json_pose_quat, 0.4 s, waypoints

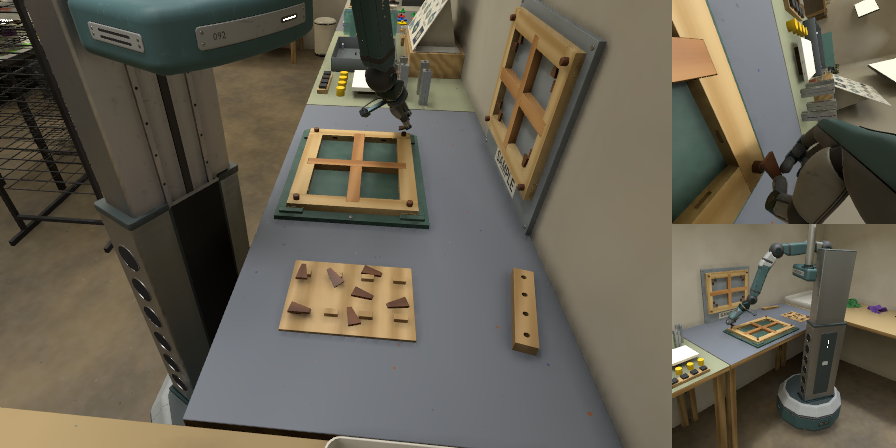R 125 649 860, 47 30 -83, -53 85 0, 1, tips 18 34 106, 19 57 108, 6 44 65. Base. Camera 586 -389 1366, -45 65 -62, 82 58 1
{"arm": {"position": [0.125, 0.649, 0.860], "rotation": [0.281, -0.266, 0.919, 0.081], "gripper": 0.001, "thumb": [0.018, 0.034, 0.106], "index": [0.019, 0.057, 0.108], "middle": [0.006, 0.044, 0.065]}, "base": [0.000, 0.000, 0.000]}

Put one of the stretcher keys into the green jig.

{"arm": {"position": [0.124, 0.650, 0.852], "rotation": [0.296, -0.276, 0.910, 0.090], "gripper": 0.000, "thumb": [0.018, 0.035, 0.105], "index": [0.019, 0.055, 0.106], "middle": [0.006, 0.044, 0.066]}, "base": [0.000, 0.000, -0.001]}
